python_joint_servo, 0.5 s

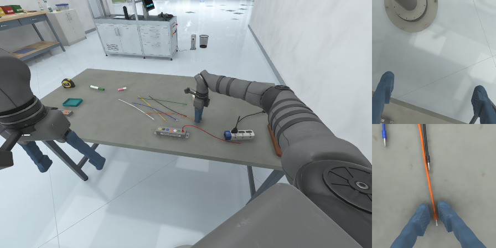R joints 73 50 -83 66 -124 93 -45, 625 -432 18, 5 3 -100, 55 -83 0, 14. L joints 110 36 -93 118 -107 110 -162, 416 109 268, 0 0 -100, 46 89 0, 124. Camera 91 -41 611, 62 -36 -69, -50 -87 0
right.servo_j([1.279, 0.871, -1.444, 1.153, -2.164, 1.615, -0.789])
right.gripper.move(0.014)
left.servo_j([1.927, 0.634, -1.622, 2.053, -1.865, 1.924, -2.826])
left.gripper.move(0.124)

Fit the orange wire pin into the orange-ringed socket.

right.servo_j([1.269, 0.868, -1.442, 1.147, -2.163, 1.602, -0.786])
right.gripper.move(0.007)
left.servo_j([1.926, 0.634, -1.622, 2.052, -1.865, 1.924, -2.827])
